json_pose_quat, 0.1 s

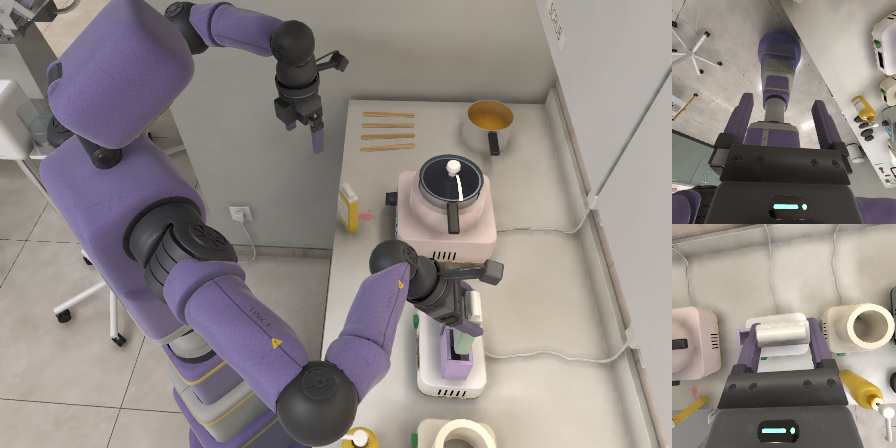R 332 -405 261, 50 -50 -71, -71 -71 0, 50. L 327 -7 354, 0 0 -100, 0 -100 0, 68. Camera -29 -554 946, 37 48 -80, 76 -64 -4
{"right": {"position": [0.332, -0.405, 0.261], "rotation": [0.146, 0.853, -0.354, 0.354], "gripper": 0.050}, "left": {"position": [0.327, -0.007, 0.354], "rotation": [0.001, -1.000, 0.000, 0.000], "gripper": 0.068}}

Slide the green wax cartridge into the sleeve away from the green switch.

{"right": {"position": [0.332, -0.404, 0.248], "rotation": [0.147, 0.856, -0.349, 0.351], "gripper": 0.040}}
